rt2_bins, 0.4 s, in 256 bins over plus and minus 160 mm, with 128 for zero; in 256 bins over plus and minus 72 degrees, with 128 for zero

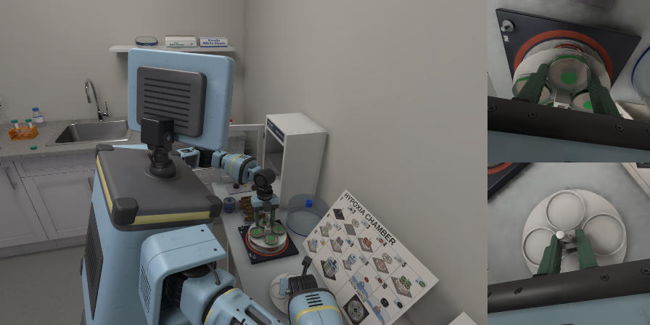R 394 -239 39, 37 45 -81, 76 -65 -2, 22. L 484 60 68, -4 -15 -99, 94 -33 1, 58. Base. Camera -72 -628 850, 47 74 -49, 85 -53 2

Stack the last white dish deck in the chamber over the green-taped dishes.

0 129 128 164 128 128 133 224 126 133 140 130 128 137 83 128 128 128
